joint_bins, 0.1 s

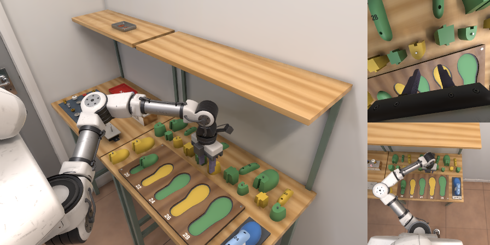R joints -52 109 85 108 -109 -89 -52, 702 -37 79, 0 0 -100, -8 -100 0, 44. Torso joints 520. Base. Camera 228 -512 765, 51 63 -59, 75 -66 -6

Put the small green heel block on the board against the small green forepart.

145 127 132 116 129 126 128 102 128 128 128 128
